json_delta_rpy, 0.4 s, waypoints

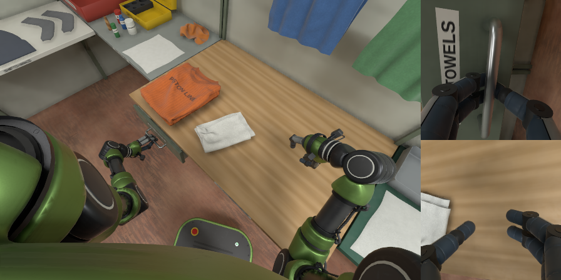R 450 -204 981, 35 7 -93, -51 -82 -26, 39, tips 0 -28 145, 12 27 146, -12 28 147. L 508 442 681, 82 -51 -25, -22 13 -97, 0, tips 0 3 143, 12 -2 145, -12 -2 145. Base. Head 15 60. Camera 98 19 1557, 48 13 -87, 26 -97 0

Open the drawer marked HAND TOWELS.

{"right": {"position": {"x": -0.3, "y": -0.3, "z": 0.1}, "thumb": {"thumb_x": 0.0, "thumb_y": -0.3, "thumb_z": 0.0}, "index": {"index_x": 0.0, "index_y": 0.1, "index_z": -0.1}, "middle": {"middle_x": 0.0, "middle_y": -0.1, "middle_z": -0.1}}, "left": {"position": {"x": -137.6, "y": 87.5, "z": 1.9}, "rotation": {"roll": 0.1, "pitch": -0.1, "yaw": 0.0}, "thumb": {"thumb_x": 0.0, "thumb_y": -15.9, "thumb_z": -9.7}, "index": {"index_x": 0.0, "index_y": 12.5, "index_z": -6.1}, "middle": {"middle_x": 0.0, "middle_y": 11.4, "middle_z": -6.1}}, "head": {"pan": -0.1, "tilt": 0.0}}
